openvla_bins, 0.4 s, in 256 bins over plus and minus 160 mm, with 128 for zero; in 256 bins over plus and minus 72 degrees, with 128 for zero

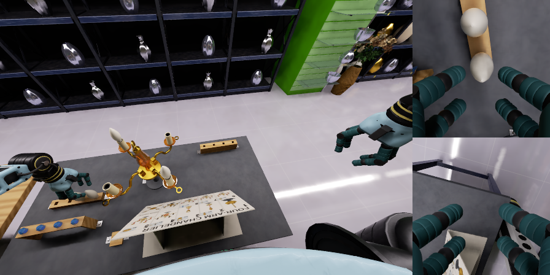R 423 44 402, 0 64 77, 44 69 -58, 33, tips 18 -25 131, 19 24 131, -19 24 131, -19 -24 131. L -540 222 602, 0 64 77, -1 -77 64, 29, tips 18 23 131, 19 -22 131, -19 -23 131, -19 23 131. Base. Head -10 50. Camera 737, 0 -64 -77

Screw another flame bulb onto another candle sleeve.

128 128 128 128 128 128 76 128 128 128 128 128 128 128 128 128 128 128 128 128 150 155 128 128 128 44 128 126 128 128 131 127 128 130 128 128 125 127 128 128 128 128 128
